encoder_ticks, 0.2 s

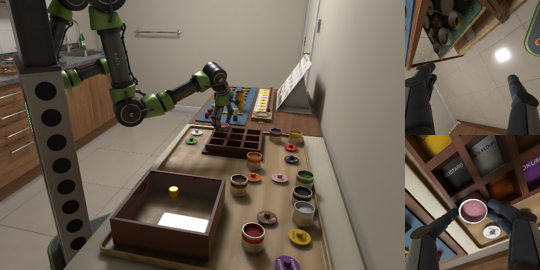R joints 12 0 114 18 -78 153, 504 -276 66, 0 0 -100, -96 -29 0, 51, tips 0 -33 145, 12 35 146, -12 34 146. L joints -1 -35 139 0 -109 1, 308 219 56, 57 0 -82, -82 0 -57, 126, tips 0 75 145, 12 -74 147, -12 -74 147. Torso joints 642. Base. Camera -215 -1165 510, 52 76 -40, 82 -57 1
2185,2042,3344,2258,1163,3789,51,0,-33,145,12,35,146,-12,34,146,2040,1653,3627,2048,803,2055,126,0,75,145,12,-74,147,-12,-74,147,642,0,0,2048

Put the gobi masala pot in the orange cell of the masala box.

2210,2058,3381,2264,1109,3794,53,0,-37,145,12,36,146,-12,36,146,2039,1652,3627,2048,803,2055,126,0,75,145,12,-74,147,-12,-74,147,642,0,0,2048
